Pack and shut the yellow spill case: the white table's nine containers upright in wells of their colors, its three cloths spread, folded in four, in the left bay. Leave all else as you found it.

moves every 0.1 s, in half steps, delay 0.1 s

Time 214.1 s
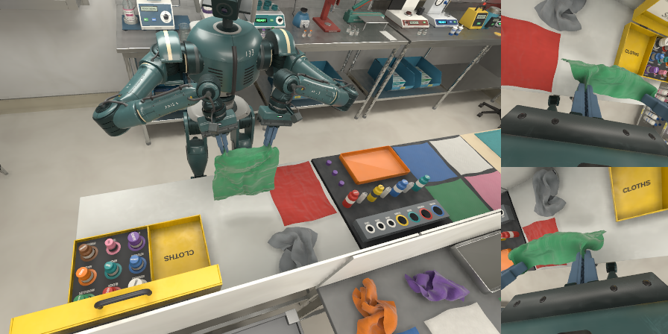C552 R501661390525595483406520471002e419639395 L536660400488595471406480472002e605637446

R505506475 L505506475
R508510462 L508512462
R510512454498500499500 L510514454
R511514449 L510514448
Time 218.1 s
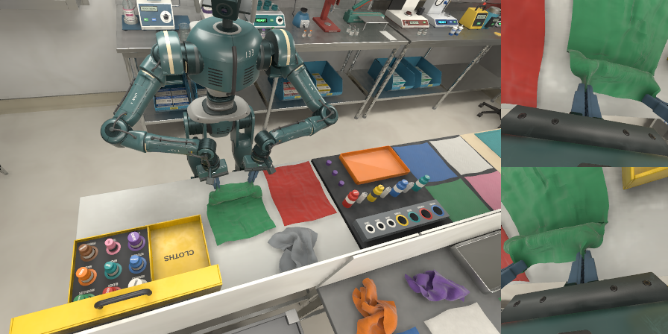C552 R495727399519598495406516471002e411668407 L530727409488598485406483471002e601669456

R489540538506500502500 L489538538506500500500
R488538539 L488536539506500500500
R488534542503498503500 L486536541506502500500e496514507
R487530544505498504500 L487532544506502500500
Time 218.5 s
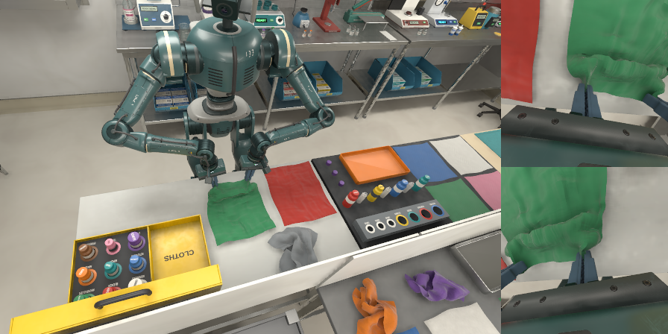C552 R493735407517598498406516471002e409672411 L528735417487599488406484471002e600673459

R488528542505500504500 L487526544506500500500
R492520535503500503500 L489520535
R494514526503500503500 L493514523503500500500
L497506510
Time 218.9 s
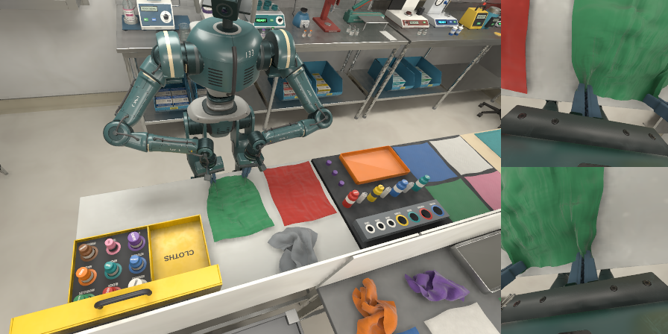C552 R490740415515599500405514471002e408675413 L525741425488599491405486471002e599677461

hold
R500500500 L500500500
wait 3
R500502500 L500502500
hold
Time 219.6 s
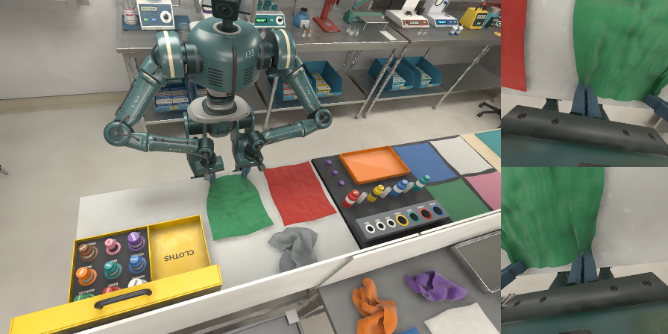C552 R490741416514599501405514471002e408675414 L525741426488599492405486471002e599677461

R500502500 L500502500
R500502500 L498502499
R500502500500500500510 L500502500500500500510
R497500500500500500505 L502498501500500500505
R496498499500500500503 L504498501
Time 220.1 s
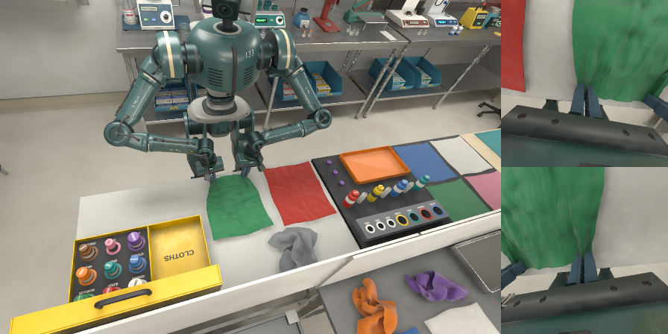C552 R490741416514599501405514471007e408676414 L525742426488599492405486471009e599677461

R494498498 L507498501
R494500498500500500510 L506500502500500500510
R496502499 L504502501
R496502499500500500505 L504502501500500500509
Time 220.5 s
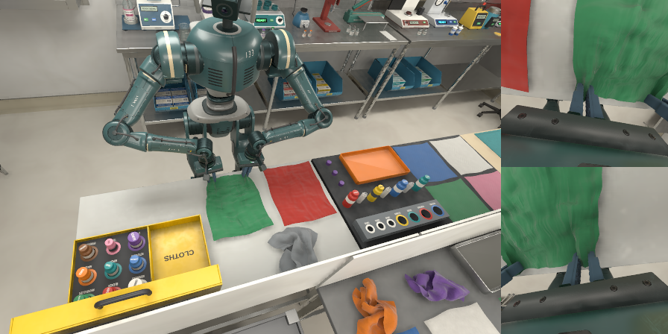C552 R489741416514599501405514471015e407675414 L526741426488599492405486471011e600677462

R494502498 L506502502
R494502498500500500505 L506502502500500500505
R496504499 L504504501
R494504498500500500505 L504504501501500498505
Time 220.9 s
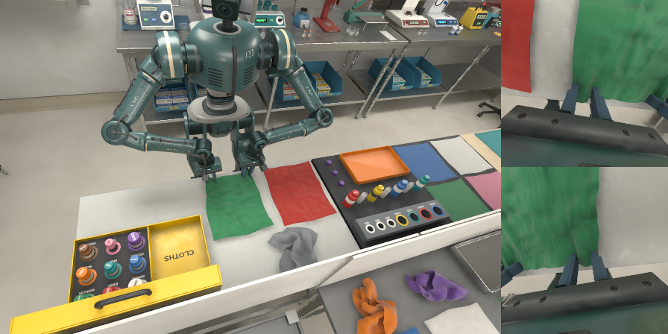C552 R488741416514599501405514471025e406675415 L527742427488599492406486471025e601677463

R493504499 L506502502
R491504498500500500506 L506504502500500500505
L507504501
R494504498500500500505 L509504502500500500506
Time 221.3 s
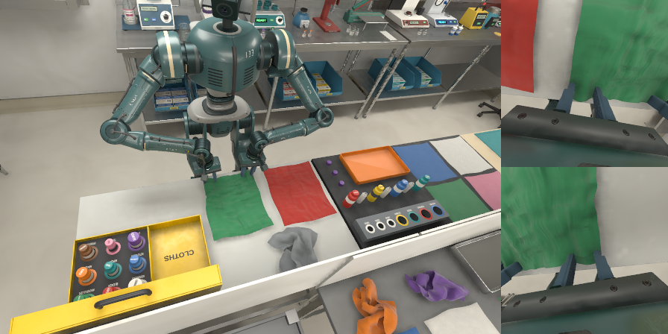C552 R487741415515599501405514471035e405674415 L528742427488599492405486471034e601677463

R494504498
R493504496 L506504502
hold
L504504501
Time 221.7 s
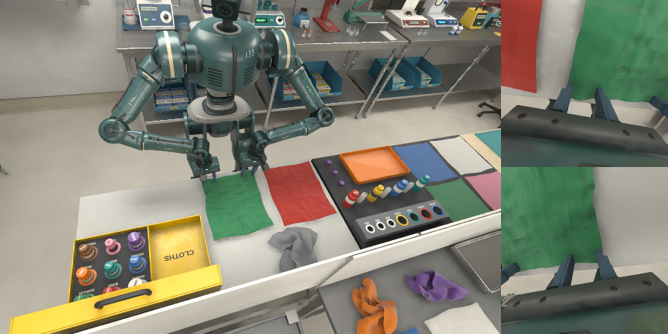C552 R486741415514599501405514471040e404674415 L529741427488599492405486471040e602676464

hold
hold
R498484499500500500497 L500484500502500501497
R498464499 L501464498
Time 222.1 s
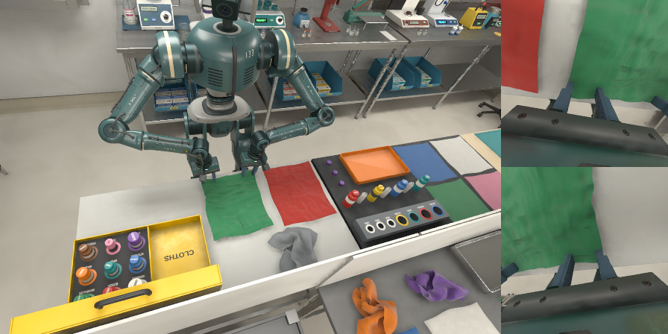C552 R486741415514599501405514471040e404674415 L529741427488599492405486471040e602676464

R501452490500494500500 L506450490498506499500
R502450479499488502500 L513450482498512496500
R503456469497480500500 L516456475500520497500
R504464461496474502500 L519464469500526497500
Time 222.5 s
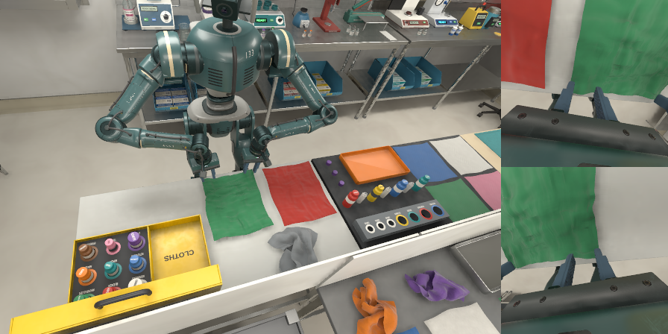C552 R486732413514599501407513467037e403670413 L531732425488599492404487475037e604672462

R503466456496470502500 L523466464498530496500
R505464454496470502500 L524466463497532495500
R502464454495470503500 L525466461497530495500
R503466456495470503500 L525464461497530497500
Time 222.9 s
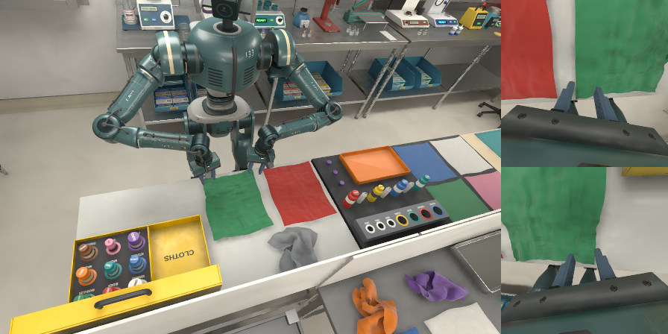C552 R486724403513599500415511448037e405665409 L535724418490599493401490496037e606666458

R505466454496470502500 L524464460497530497500
R505464454496470502500 L524464460498530496500e504464483
R503464453496470502500 L522464461498530496500
R503464453495470503500 L524464463497532495500
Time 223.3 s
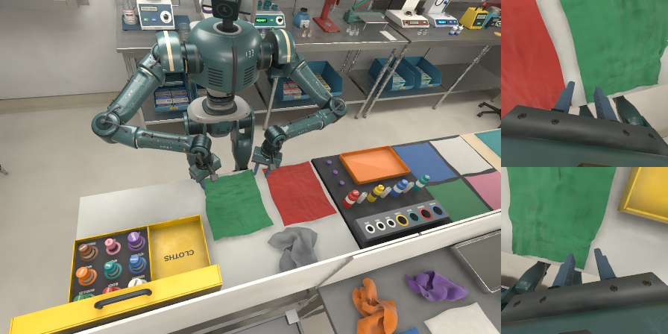C552 R487716394511599500429508430037e407660405 L541716409491599493402492519037e607659455

R505464454493470502500 L524464463497530495500
R503464456494470500500e510472485 L522464461498530496500
R502466454496470502500 L522464461498530496500
R503466456496470502500 L524466463497530495500
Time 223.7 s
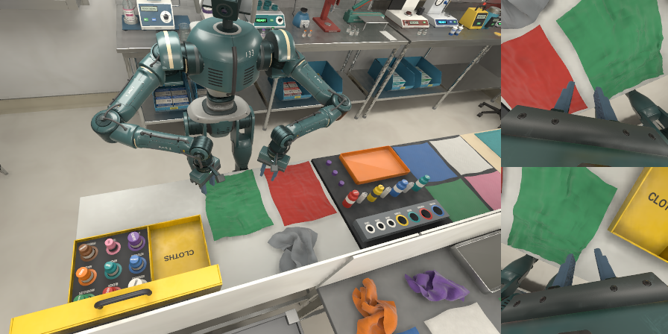C552 R488708384510599498447504415037e409655402 L546708401493599493409496541037e607652453

R503474466496476502500 L519474471497522497500
R501482477497486500500 L511482481498514499500
R502492488499494502500 L505492491498508499500
L501498496
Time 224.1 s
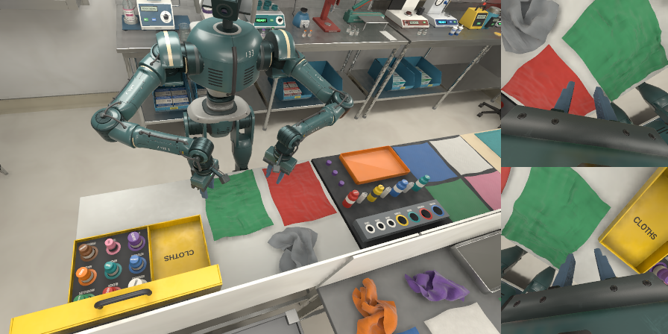C552 R488702376510599497462501407037e412651400 L550702395494600492417499556037e607649451

R500500500500500500500 L500500500500500500500
L500500500
R500502500500498500500 L500502500
R500510503500494500500 L497512500501506498500
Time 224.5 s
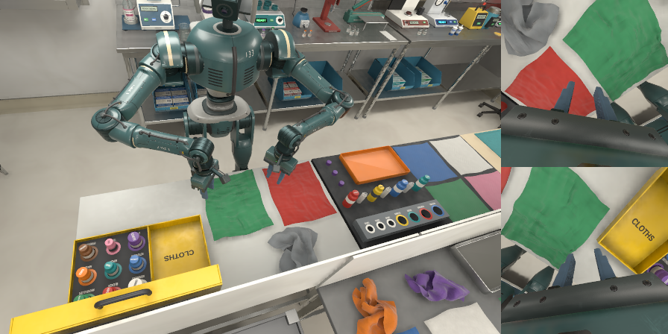C552 R489702376509600497463501407037e412651399 L550702394494600492418500557037e607648451

R500522506499488502500 L493522502501514498500
R501534508500478503500 L488532505501522498500
R501542511502472504500 L484542507503526497500
R501546511499470504500 L484548507504528495500
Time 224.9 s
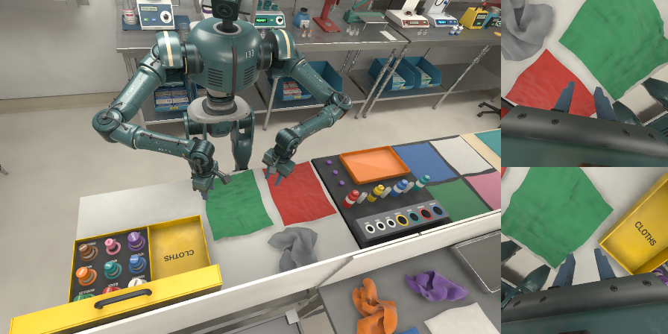C552 R489706377508600498472500404037e412652400 L548706395494600493424500564037e606650450

R502548510499470504500 L483548504503530497500
R501548511499470504500 L482546506503530497500
R502546513500470503500 L484546507503530497500e482514490
R501546511502470504500 L485546506503530497500e481512489
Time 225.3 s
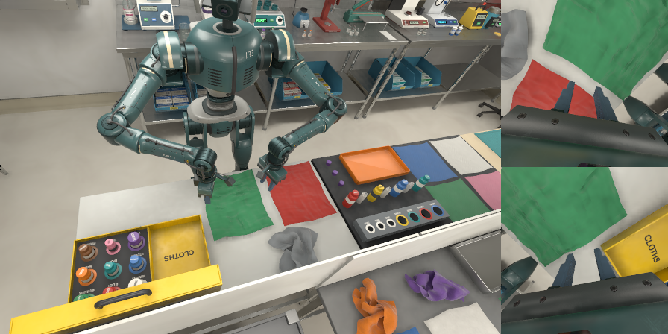C552 R489717379505600499495499400037e414656400 L545717396496600497439500580037e602654448

R502546510500470506500 L483546504503530497500e481514489
R502546513499470504500 L482548506503530497500e478518489
R501544511500472503500 L485544506503528497500e479516490
R501534508500478503500 L488534505503522497500
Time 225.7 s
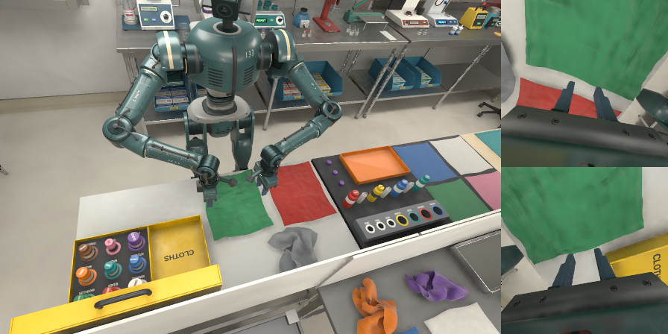C552 R489727381502600500518500402037e417659400 L541727397498600499459500591037e598658445

R500522506500486503500 L492522504501516498500
R502510501500494500500 L497510500
R500504500500498500500
hold
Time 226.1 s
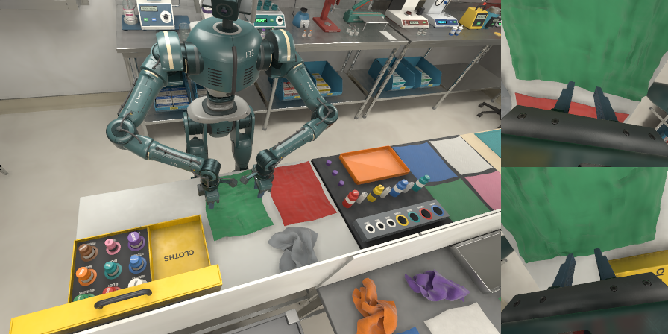C552 R490732383500600500529500404037e418661401 L539732398500600500471500596037e595659444

L500500500
hold
R500504500 L500506500
R500510500 L500512500
R501518498 L499518502
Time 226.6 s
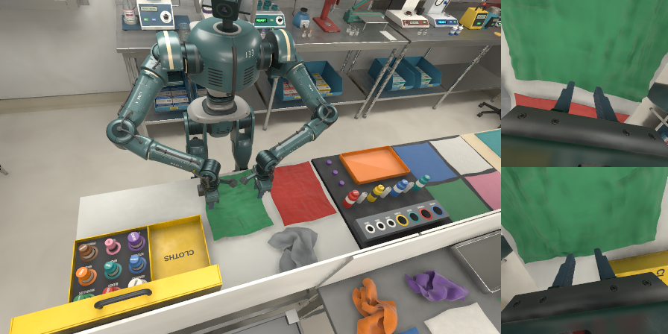C552 R489733383500600500529500404037e418661401 L539733398500600500470500596037e595660444

R501522498 L500522503
R500526500 L500524503
R502524501 L500524500
R501518498 L500518500
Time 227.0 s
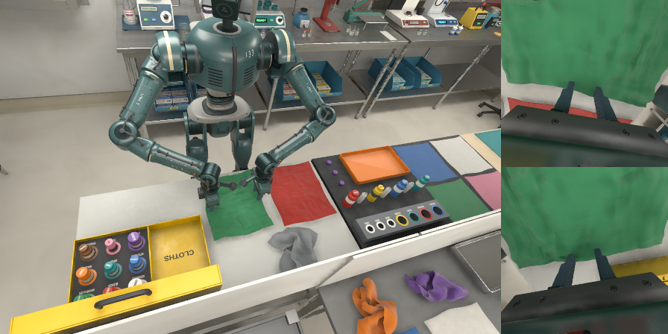C552 R490738382500600500529500404037e419663401 L539738398500600500471500596037e594662445

R501512498 L500512500
R500506500 L500506500
hold
hold
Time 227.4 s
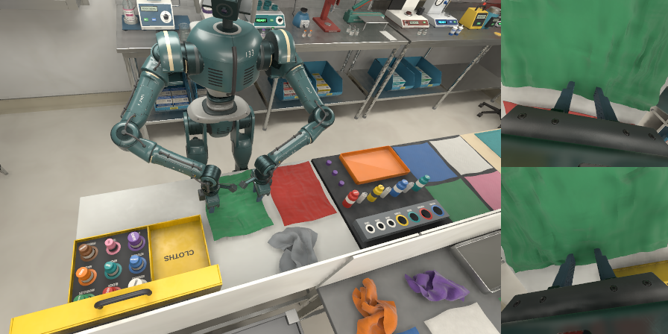C552 R490740382500600500529500404037e420665402 L539740398500600500471500596037e593663445

R500502500 L500502500
R500504500 L500504500
R500506500 L500506500
R500506500 L500506500
R500508500 L500506500
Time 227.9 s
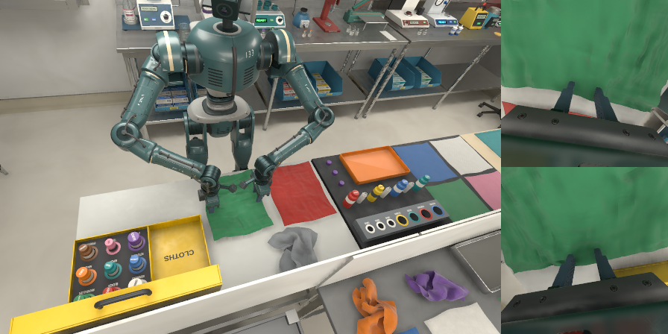C552 R490741382500600500529500404037e420665402 L539741398500600500471500596037e593664445

R500508500 L500506500
R500506500 L500506500
R500506500 L500506500
L500508500
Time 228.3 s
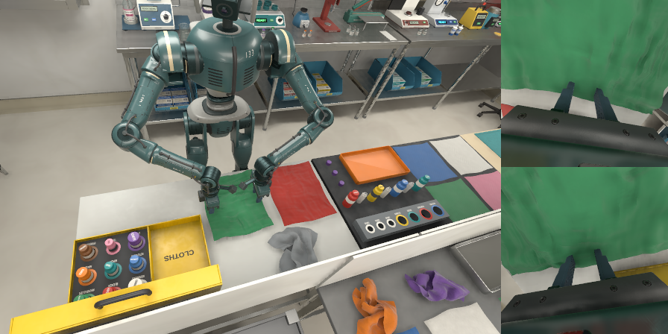C552 R490742382500600500529500404037e421666402 L539742398500600500471500596037e593664445

R500506500500500500500
hold
hold
R500506500500500500493 L502506501500500500493
hold
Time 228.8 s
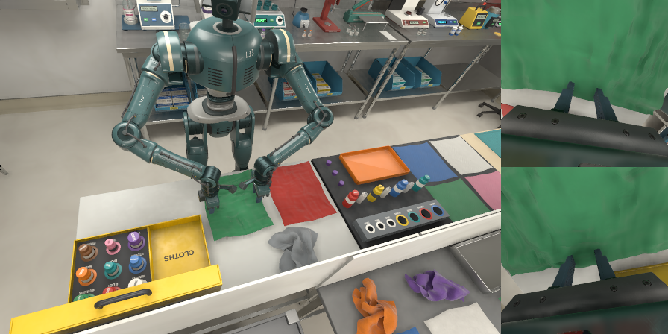C552 R490742382500600500529499404037e421666402 L539742398500600500470500596037e593664445

hold
hold
R499506502500500500495 L500506500502500501495
hold
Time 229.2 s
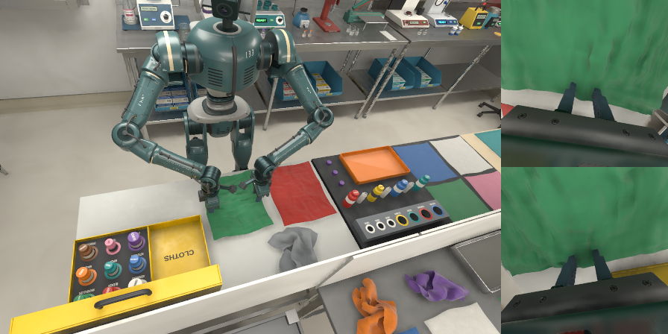C552 R490742382500600499529499404026e421666402 L539742398500600499471501596026e593664445

hold
hold
R500506500502500501494 L502506501501500498494
hold
hold
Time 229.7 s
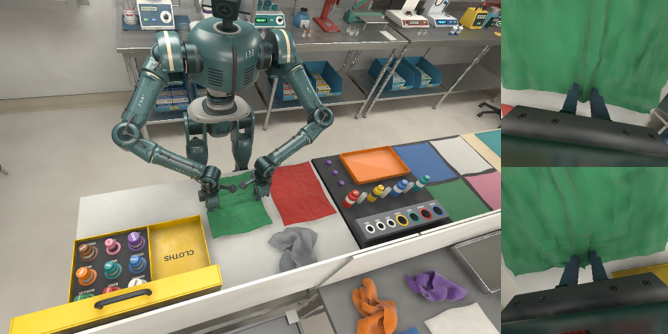C552 R490742382500600499529499404020e421666402 L539742398500600500471500596020e593665445

hold
R497506500500500500495 L502506501500500500495
hold
hold
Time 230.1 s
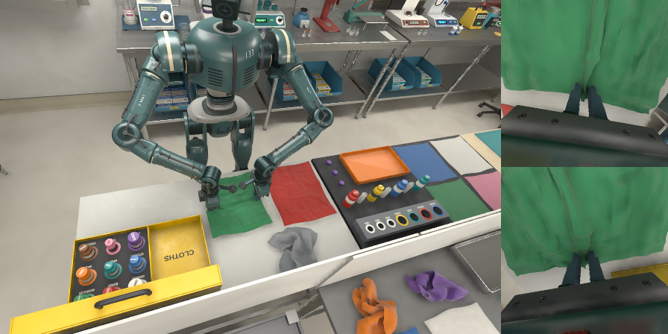C552 R490742382500600499529499404015e421666402 L539742398500600499471501596015e593664445

hold
R499508502500500500495 L502506501502500501495
hold
hold
R497506500 L503506500501500498500
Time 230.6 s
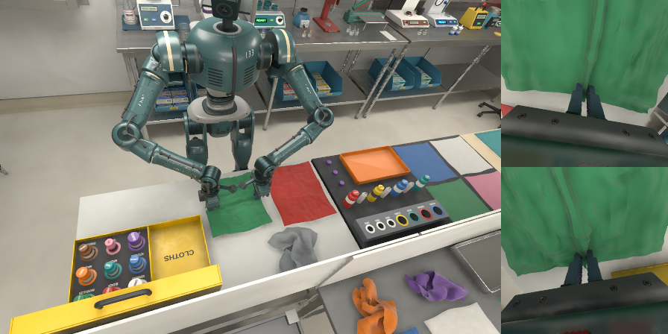C552 R490742382500600499529499404011e421666402 L539742398499600500471500596010e593665445

R497506500503500500496 L503506500501500498497
L502506501500500500497
R498508499500500500503 L502508501500500500503
L502506501
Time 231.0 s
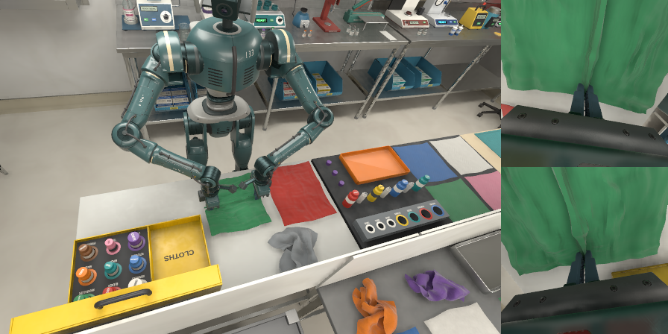C552 R490742382501600500529500404005e421666402 L539742398500600499471501596004e593665445

R497506500500500500495 L502506501501500498495
hold
L502508501
hold
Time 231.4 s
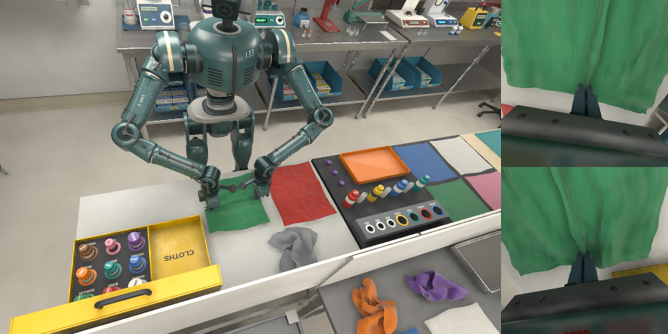C552 R490742382501600500529499404002e420666402 L539742398500600499471501596002e593665445

L502506501
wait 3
R499496502502500501500 L502496504502500501500
R497484503 L500484506503500500500
R498466506503500503500 L500466506503500500500
R498454509 L501454508504500501500
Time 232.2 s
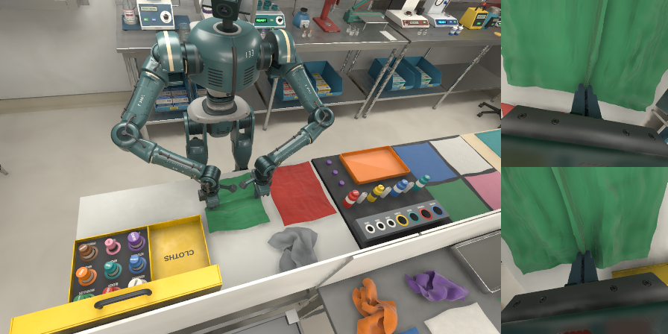C552 R490741383500600500529500404002e420665402 L539741399500600500471500596002e593664445

R497450510503500503500 L501450511504500501500
R497450513503502503500 L498452512504500501500
R496452517506502502500 L498454514
R494452519506500502500 L498454521504500501500
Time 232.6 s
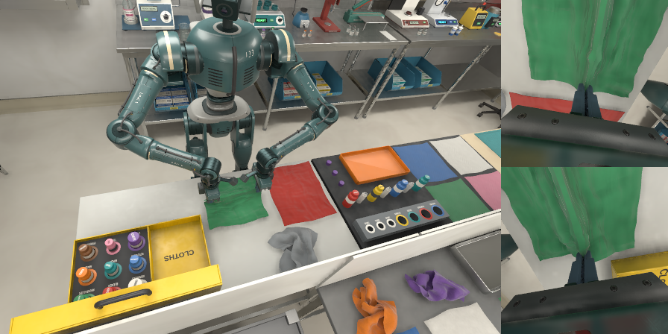C552 R489730385499600502529503404002e418661401 L539730401499600503471497596002e596660445

R494456526507500504500 L496456526507500501500
R493460533509500502500 L496460533510500501500
R492466538510500503500 L495464537512500502500
R489468541512500505500 L492468540513500503500
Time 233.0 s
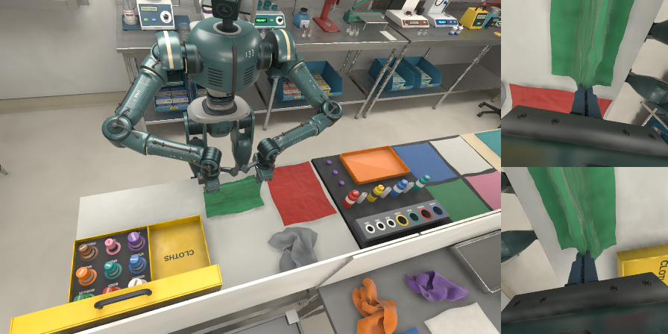C552 R488720391498600508529508404002e416658400 L538721406498600508471492595002e599656446

R489468543512500505500 L494470542513500503500e510486503
R489470543510500503500 L492470543510500503500
R489472543510500503500 L492472543510500503500
R488474545512500505500 L492474546512500502500
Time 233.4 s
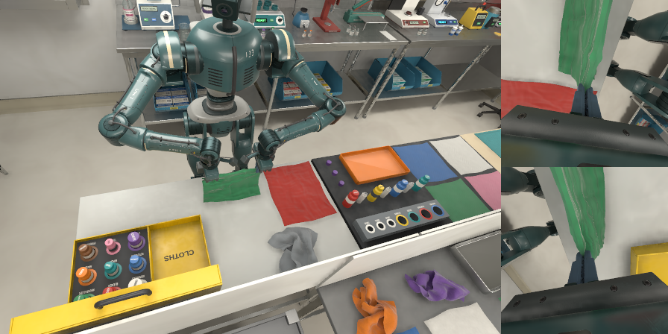C552 R486714400495599515528516405002e415656400 L536714415495599516471484594002e601654447

R488478548512500505500e496490499 L491478548513500503500
R487484549512500505500 L490486549513500503500
R486494551510500503500 L489494551512500502500
R486504551509500502500 L489502551509500502500
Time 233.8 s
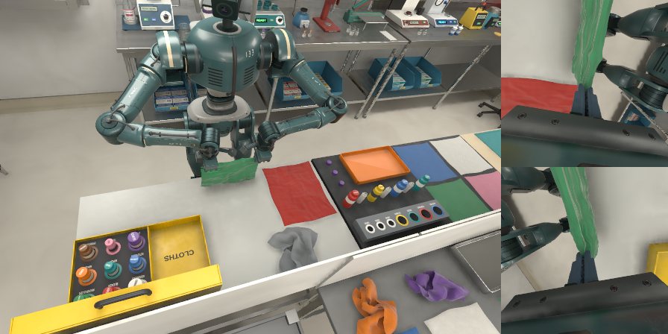C552 R484709410492597523528524407002e413655400 L533709425492597524472475593002e603653449

R487510549509500502500 L489510551507500501500
R487516549507500504500 L489516551507500501500
R487520549507500504500 L490520549507500501500
R487520546506500502500 L490520546507500501500
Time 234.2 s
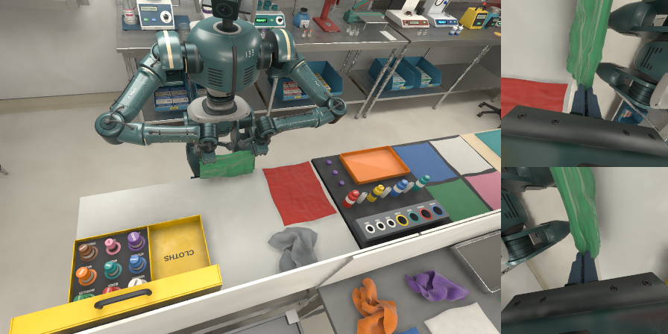C552 R481710421491595529527530409002e411657402 L531710436491595529472470591002e604656451

R489516535506500502500 L490516536506500502500
R492510525504500501500 L495510525504500501500
R497506513 L498506512
hold
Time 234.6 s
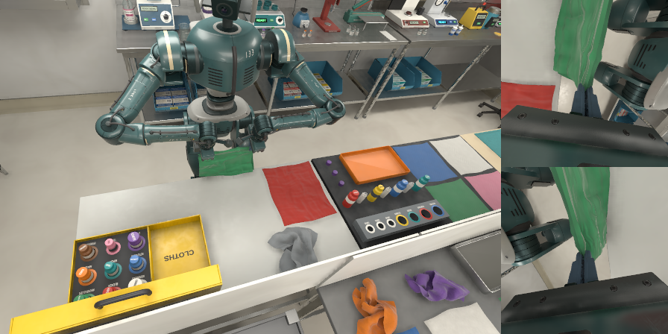C552 R479713429490594533527534410002e410660404 L529713444490594533472466590002e604659453

L500502500
R498502499
hold
hold
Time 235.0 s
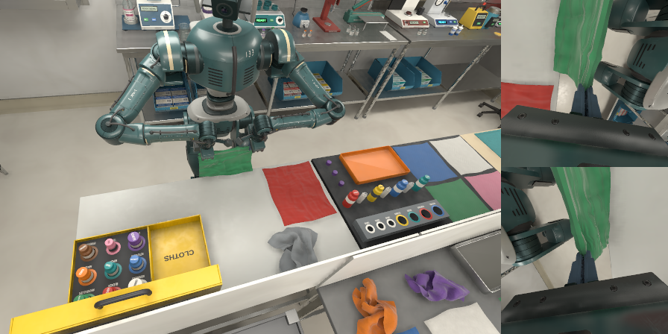C552 R479713430490594533527534410002e410660404 L529714444490594533472465590002e604659453

hold
hold
hold
hold
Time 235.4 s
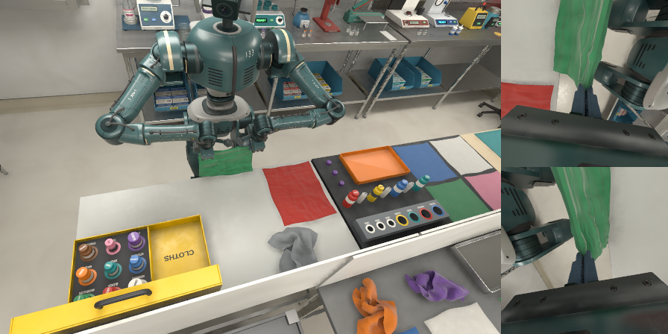C552 R479713430490594533527534410002e410660404 L529714445490594533472465590002e604659453

hold
hold
hold
hold
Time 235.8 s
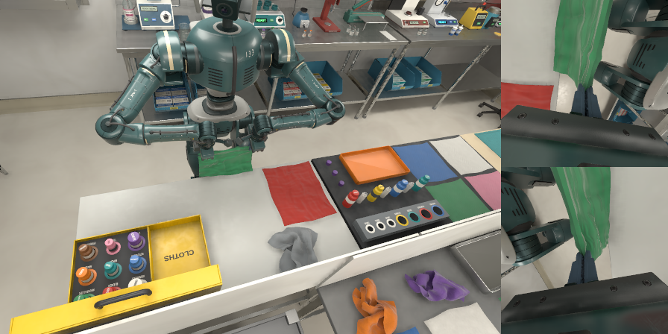C552 R479713430490594533527534410002e410660404 L529714445490594533472465590002e604659453

hold
hold
hold
hold
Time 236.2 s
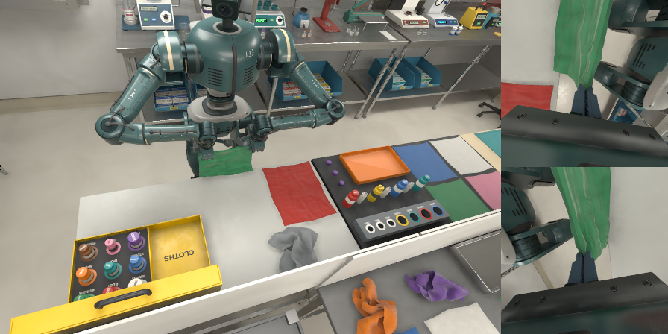C552 R479713430490594533527534410002e410660404 L529714445490594533472465590002e604659453

hold
hold
hold
hold
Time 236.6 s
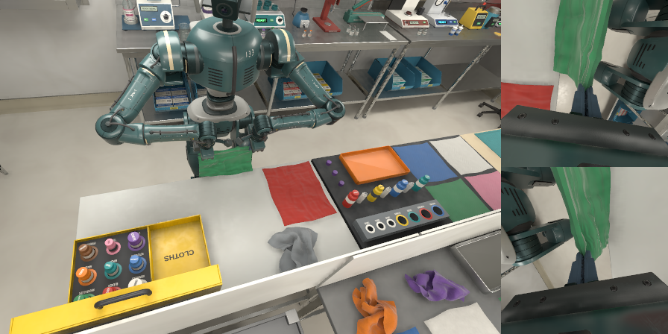C552 R479713430490594533527534410002e410660404 L529714445490594533472465590002e604659453

hold
R498498506503498503500 L499498504504502501500
R495494512507498504500 L497494513507502501500
R492490519512498505500 L493490520510500503500
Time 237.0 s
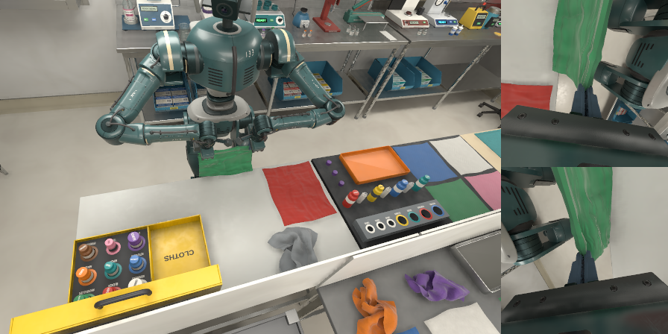C552 R479713430489594534527535410002e410660404 L528713445489593534473464589002e604660453

R491490523515500504500 L491488523513500503500
R493502520510500503500 L493502520512500502500
R495518512 L497518513
R498522506 L499522507
